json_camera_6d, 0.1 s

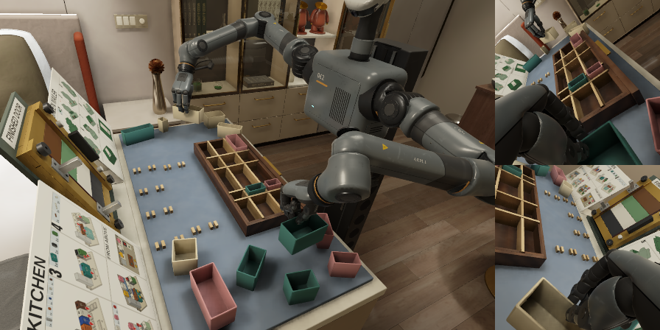R -244 -224 1173, -8 84 54, -20 52 -83, 0, tips 17 41 124, 24 56 125, 6 54 125, -14 43 56. L 120 123 712, -8 81 58, 53 52 -66, 0, tips 16 -39 123, 24 -53 125, 6 -54 124, -13 -42 57. Base. Camera 632, 7 -82 -56
{"right": {"position": [-0.244, -0.224, 1.173], "rotation": [0.977, 0.172, -0.128, -0.200, 0.522, -0.829], "gripper": 0.000, "thumb": [0.017, 0.041, 0.124], "index": [0.024, 0.056, 0.125], "middle": [0.006, 0.054, 0.125], "ring": [-0.014, 0.043, 0.056]}, "left": {"position": [0.120, 0.123, 0.712], "rotation": [0.841, -0.251, 0.478, 0.534, 0.524, -0.664], "gripper": 0.000, "thumb": [0.016, -0.039, 0.123], "index": [0.024, -0.053, 0.125], "middle": [0.006, -0.054, 0.124], "ring": [-0.013, -0.042, 0.057]}, "base": [0.000, 0.000, 0.000]}

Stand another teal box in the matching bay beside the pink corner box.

{"right": {"position": [-0.244, -0.224, 1.173], "rotation": [0.977, 0.172, -0.128, -0.200, 0.522, -0.829], "gripper": 0.000, "thumb": [0.019, 0.057, 0.118], "index": [0.023, 0.047, 0.122], "middle": [0.006, 0.046, 0.121], "ring": [-0.013, 0.043, 0.056]}, "left": {"position": [0.115, 0.119, 0.718], "rotation": [0.827, -0.264, 0.496, 0.556, 0.518, -0.651], "gripper": 0.000, "thumb": [0.019, -0.054, 0.118], "index": [0.023, -0.044, 0.122], "middle": [0.006, -0.049, 0.121], "ring": [-0.013, -0.041, 0.058]}, "base": [0.000, 0.000, 0.000]}
